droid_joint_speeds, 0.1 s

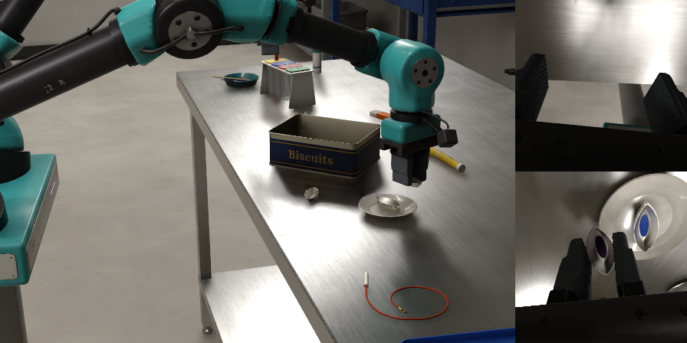R joints -5 61 55 -22 67 73, 816 -237 59, 1 0 -100, -86 -51 -1, 24. L joints -1 30 94 -24 59 13, 638 343 172, 0 0 -100, 0 -100 0, 94. Camera 425 -1590 589, 9 93 -35, 99 -10 -2

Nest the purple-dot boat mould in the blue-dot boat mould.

[0.06, -0.27, 0.62, -0.07, -0.34, 0.10, 0.79, 0.00, 0.00, 0.00, 0.00, 0.00, 0.00, 0.00]
